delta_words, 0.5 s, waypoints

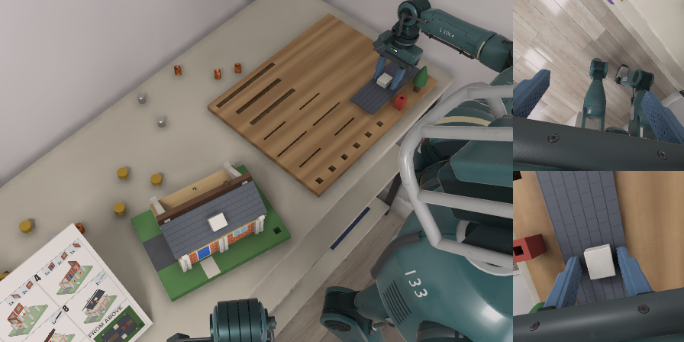R 348 1072 974, -14 98 -15, -72 0 69, 44. L -20 852 188, 0 100 0, 18 0 98, 110. Base. Camera 1114, 0 84 54, 100 0 0

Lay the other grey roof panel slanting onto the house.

R down 1 ccw 1 close 44 L right 0 B500500500
